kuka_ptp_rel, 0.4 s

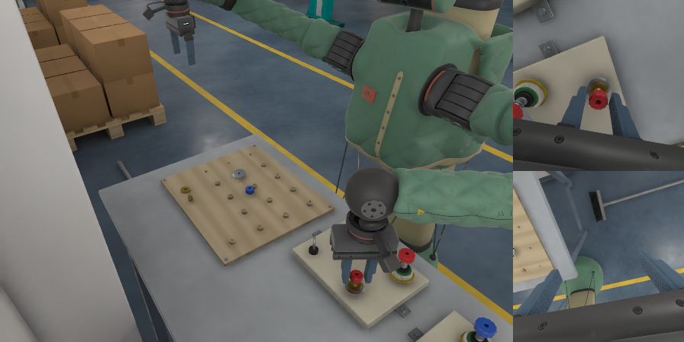R joints 125 64 -100 112 -68 104 -131, 645 -367 1091, 0 0 -100, 0 -100 0, 110. L joints 125 72 -122 117 100 -87 100, 647 441 886, 0 0 -100, 85 -52 0, 32. Torso joints 467. Camera 1048 765 1497, -40 -70 -59, -86 52 -3

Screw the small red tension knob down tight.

R: PTP_REL {A1 0.05, A2 -0.03, A3 0.03, A4 -0.05, A5 0.05, A6 0.06, A7 -0.01}
L: PTP_REL {A1 0.73, A2 -0.07, A3 -0.75, A4 0.11, A5 0.06, A6 0.17, A7 24.32}
SET_torso({t1 -0.9})
